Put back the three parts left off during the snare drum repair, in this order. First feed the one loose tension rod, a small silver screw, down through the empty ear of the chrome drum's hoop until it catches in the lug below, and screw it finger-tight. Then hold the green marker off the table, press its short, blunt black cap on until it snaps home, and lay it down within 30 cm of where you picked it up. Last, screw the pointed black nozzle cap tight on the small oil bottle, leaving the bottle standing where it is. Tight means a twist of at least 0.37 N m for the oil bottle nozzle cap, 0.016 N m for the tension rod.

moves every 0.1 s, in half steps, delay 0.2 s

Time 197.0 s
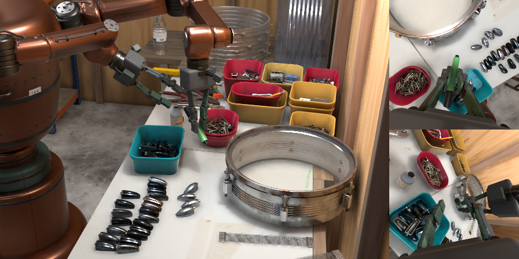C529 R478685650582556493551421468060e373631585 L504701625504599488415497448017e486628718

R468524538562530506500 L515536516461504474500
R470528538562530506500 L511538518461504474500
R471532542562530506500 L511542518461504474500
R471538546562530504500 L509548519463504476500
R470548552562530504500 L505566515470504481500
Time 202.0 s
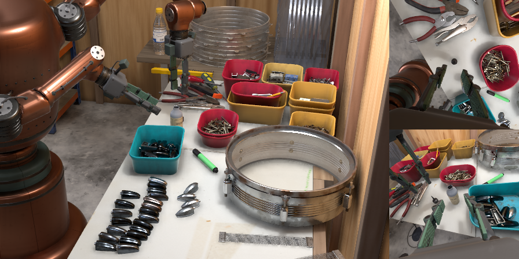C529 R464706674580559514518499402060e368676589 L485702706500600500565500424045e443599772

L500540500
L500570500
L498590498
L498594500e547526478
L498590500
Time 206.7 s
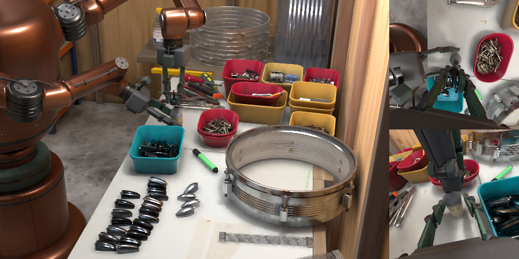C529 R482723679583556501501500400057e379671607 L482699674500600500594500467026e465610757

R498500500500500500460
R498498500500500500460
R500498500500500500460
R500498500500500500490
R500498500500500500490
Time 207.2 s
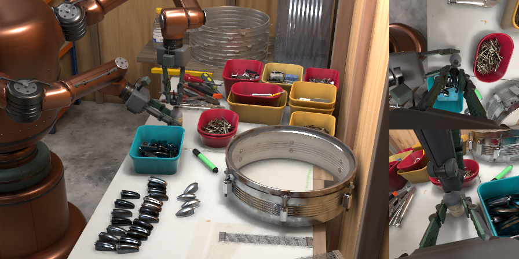C529 R482723679583556501501500400041e379671607 L482699674500600500594500467026e465610757

R498498500500500500490
hold
hold
hold
hold
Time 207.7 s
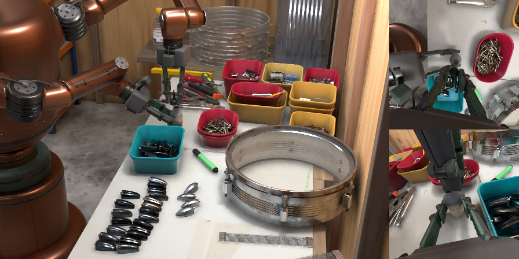C529 R482723680583556501501500400040e379671607 L482699675500600500594500467026e465610757

L502502512
L506506523
L509512529
L508516525
L505520515
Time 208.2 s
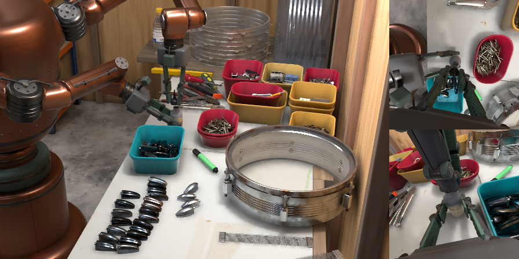C529 R482723679583556501501500400040e379671607 L483700677500600500594500467026e464608758

L503522508
L501516504
hold
hold
hold
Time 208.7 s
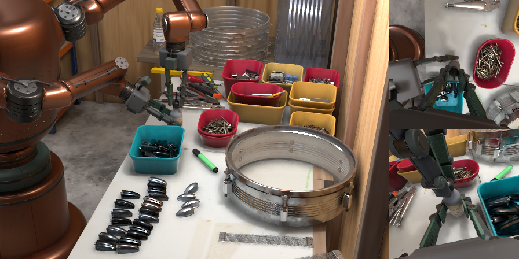C529 R482723679583556501501500400040e379671607 L484704679500600500594500467026e463608758

hold
hold
hold
hold
hold
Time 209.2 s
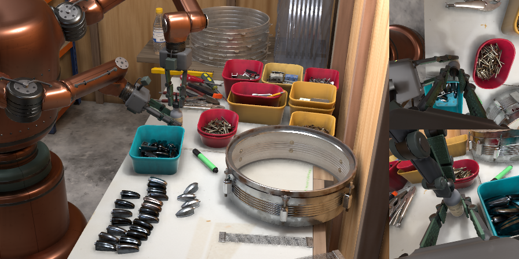C529 R482723679583556501501500400040e379671607 L484704679500600500594500467026e463608758

hold
L498504500
L498510500
L498514500
L500516500
L500514500
L500514500
L498514500
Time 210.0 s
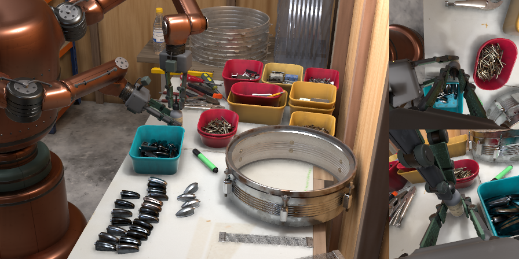C529 R482723679583556501501500400040e379671607 L484706679500600500594500467026e464609758

L498498500
hold
L500498500
hold
hold
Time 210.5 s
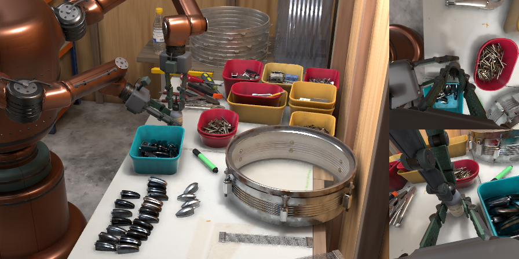C529 R482723679583556501501500400040e379671607 L483706679500600500594500467026e464609758

hold
L500500498500544498500
L500500498500588498500
L500500498500626498500
L500500500500640500500
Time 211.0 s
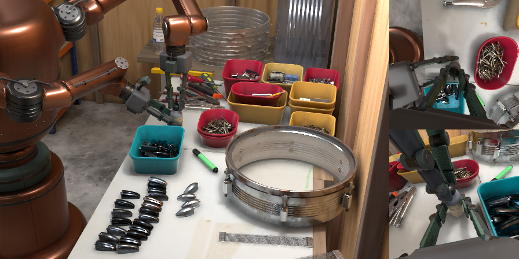C529 R482723679583556501501500400040e379671607 L484706679500600500587500451026e464609758

L500500498500644500500
L500500498500646500500
L500500498500646498500
L500500498500646498500e501506504
L500500498498644498500
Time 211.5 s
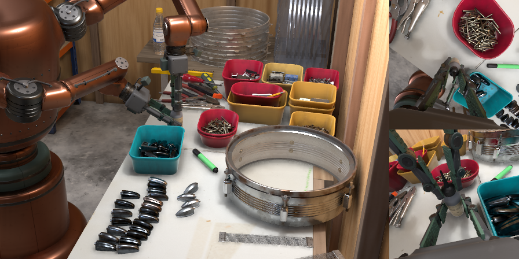C529 R482723679583556501501500400040e379671607 L484707679500600500508500400026e464609757

L500500498500644500500
L498500498500644500500
L498500498500646500500
L498500498500646500500
L498500500498646500500
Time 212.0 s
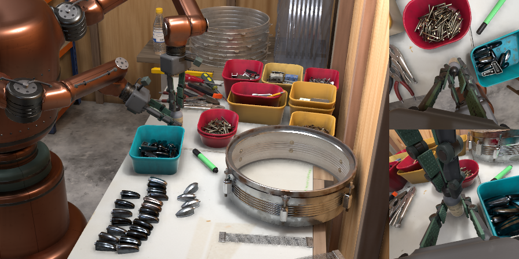C529 R482723679583556501501500400040e379671607 L484707679500600500421500439026e465610758

L498500498498646500500
L498500500498646500500
L498500498500646498500e501506504
L498500498500646498500
L498500498500644498500
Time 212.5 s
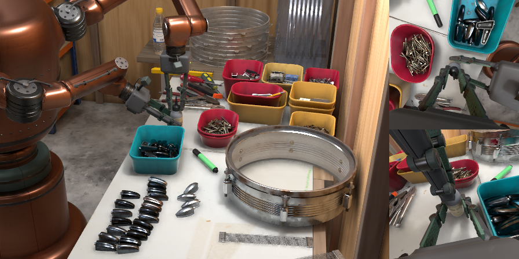C529 R482723679583556501501500400040e379671607 L483707679500600500406500534026e464609758

L498500500500644500500
L498500500500644500500
L498500500500646500500
L498500500500646500500
L498500500500646500500
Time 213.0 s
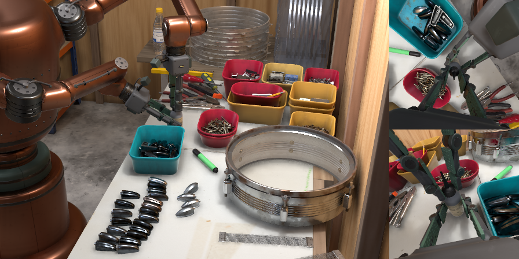C529 R482723679583556501501500400040e379671607 L483707679500600500478500597026e464610758

L498500500500646500500
L498500500500638498500e499504504
L498500500500600498500
L500500500500558500513
hold
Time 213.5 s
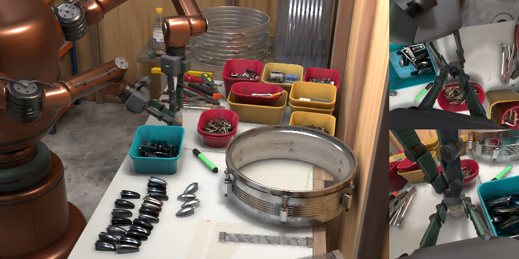C529 R482723679583556501501500400040e379671607 L483707679500600500566500575026e464610758

hold
R500500498
L498498500500492500500
L498498500500456500500
L498498498500414500500
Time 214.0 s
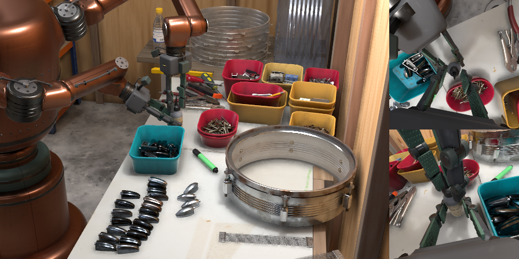C529 R482723680583556501501500400040e379671607 L483707679500600500573500568040e465610758

L498498498500380500500
L498498498500364500500
L498500500500360500500
L500500500500358500500
L500500500500358500500e500504502
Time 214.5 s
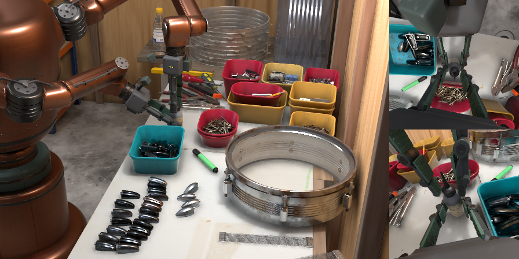C529 R482723679583556501501500400040e379671607 L483707679500600500509500600040e464610758

L500498498500358500500
L500498498500358500500
L500498498500358500500
L500500500500358500500
L500500500500360500500
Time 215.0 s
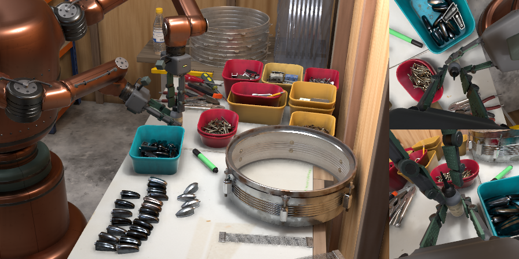C529 R482723679583556501501500400040e379671607 L483707679500600500422500563040e465610758

L500498500500360500500
L498498500502358500500
L500498500502358500500
L498500500502358500500
L500500500500358500500e500502502
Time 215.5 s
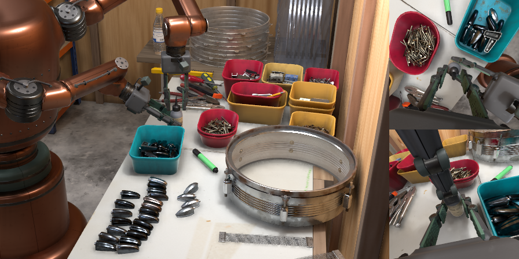C529 R482723679583556501501500400040e379671607 L483707679500600500404500471040e464609758

L498500500500358500500
L500498500500358500500
L500498500500358500500
L498500500500358500500
L498498500500358500500
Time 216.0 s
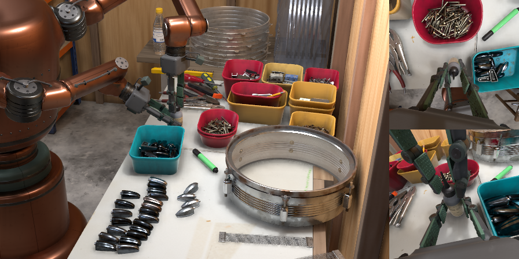C529 R482723679583556501501500400040e379671607 L483707679500600500471500404040e464609758

L498498500500360500500
L498498500502360500500e502504500
L500500500500358500500
L498500500500366500500
L500500500500402500500
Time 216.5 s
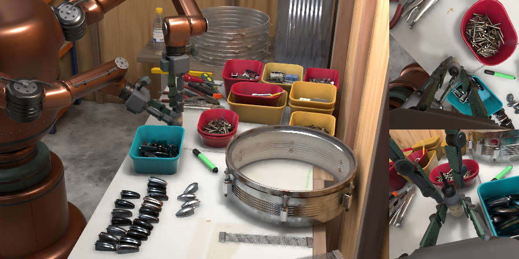C529 R482723679583556501501500400040e379671607 L483707679500600500562500422040e464609758

L498498500500444500460
hold
hold
hold
hold
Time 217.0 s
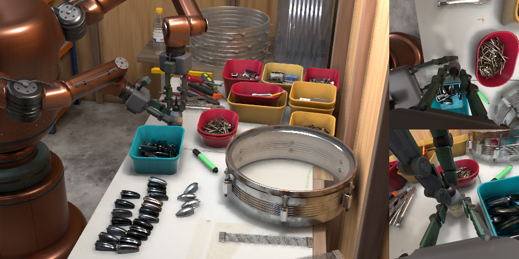C529 R482723679583556501501500400040e379671607 L483707679500600500590500456029e464609758

hold
hold
hold
L500500500500508500500
L500500500500542500500
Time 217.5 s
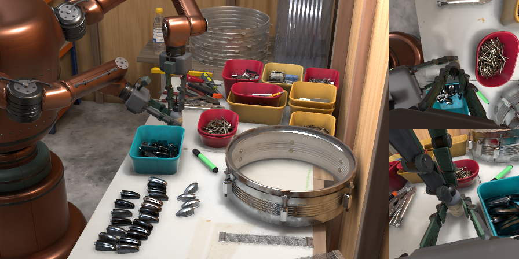C529 R482723679583556501501500400040e379671607 L483707679500600500590500456027e464609758

L500500500500584500500
L498500500500618500500
L498500500500634500500
L498500500500638500500
L500500500500640498500
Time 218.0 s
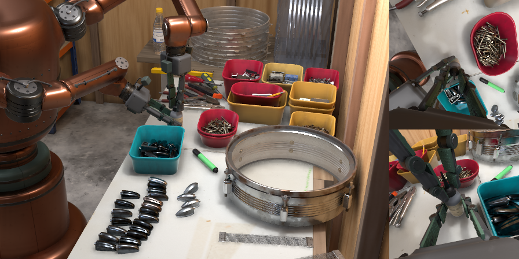C529 R482723679583556501501500400040e379671607 L483707679500600500554500416026e464608758

L500500500500640498500e502508502
L500500500500640498500
L500500498500640498500
L500500498500640498500
L500500498500640498500
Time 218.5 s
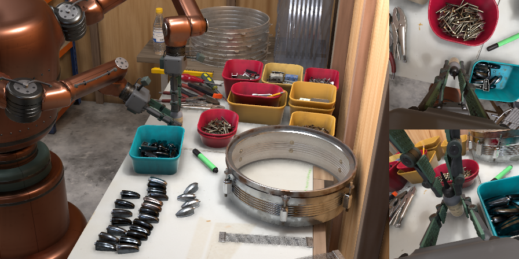C529 R482723679583556501501500400040e379671607 L483707679500600500462499407026e464609758

L500500498500640498500
L500500500500640498500
L500500500500640498500
L498500500500640498500
L498500498500640498500
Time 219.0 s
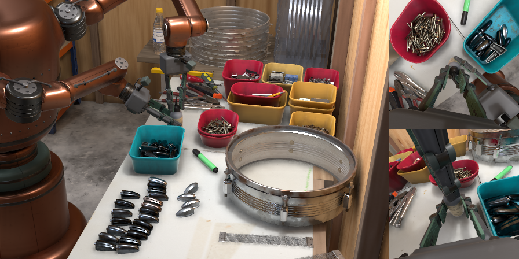C529 R482723679583556501501500400040e379671607 L483707679500600500402500478026e464609758

L498500498500640500500e502508502
L500500498500640500500
L500500498500640500500
L500500498498634500500
L498500498498598498500
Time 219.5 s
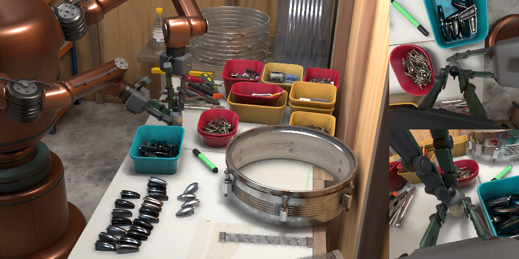C529 R482723679583556501501500400040e379671607 L483708679500600501426499568026e465610758

L498500498498556498500
hold
hold
hold
hold
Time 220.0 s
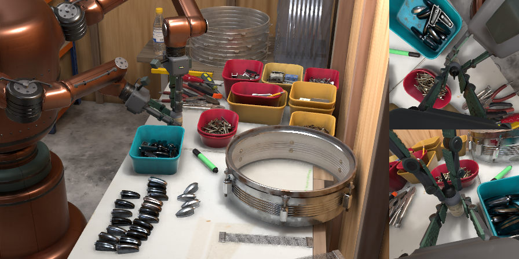C529 R482723679583556500501500400040e379671607 L483708679500600500461500592026e465610758

L498500498500518500500
L498500498500536500500
L498500498500550500500
L498500500498552500500
L498500500498540500500
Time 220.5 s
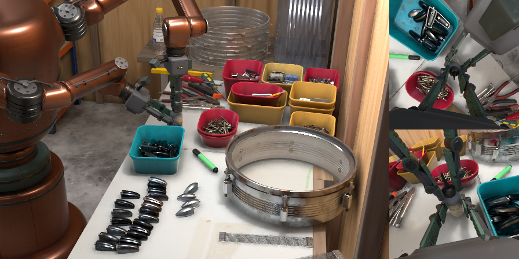C529 R482723679583556500500500400040e379671607 L483708679500600501474499597026e465610758

hold
hold
hold
hold
R500498500500496500517 L498500498500504500521
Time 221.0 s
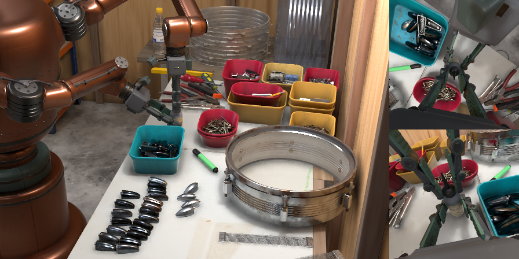C529 R482723679583556499499500400040e379671608 L483708679500600500490500599026e465610758

hold
hold
L500498500
hold
hold
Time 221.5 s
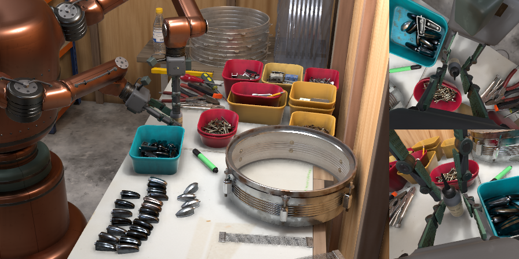C529 R482723679583556500501499400057e379671607 L483708679500600500491500600048e465610758

R496498501 L500496500
R486486500 L500480500
R469472499 L498458500
R449452499 L498430500
R429438500 L494408501e477490522
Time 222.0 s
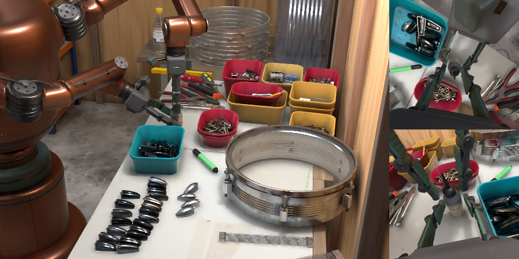C529 R481722679583556501501499400057e379670606 L484705679500600500491500600048e464610758

R411434499 L483394505e472488527
R398436497 L467392510e467488532
R398444497 L444410518
R404452496 L431434522
R421464499 L431458522
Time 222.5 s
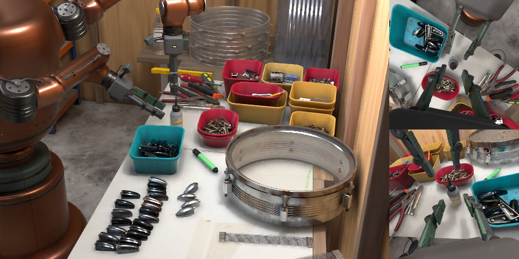C529 R464710679583556501501500400057e376666597 L479686680500600500491500600048e458607764

R439474498 L444472518
R462484501 L464484512
hold
hold
hold
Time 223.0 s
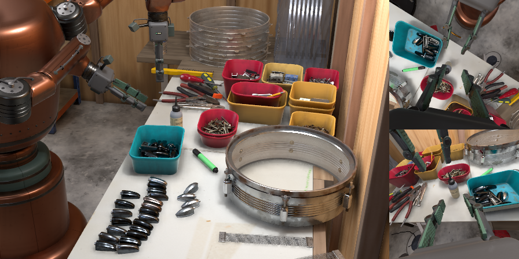C529 R452705679583556501501500400057e375665594 L469680684500600500491500600048e452604768

hold
hold
hold
hold
hold
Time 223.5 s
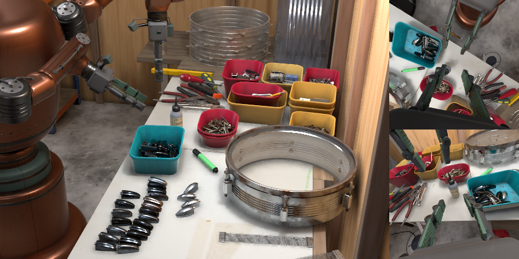C529 R452705679583556501501500400057e375665594 L469680684500600500491500600048e452604768

hold
hold
hold
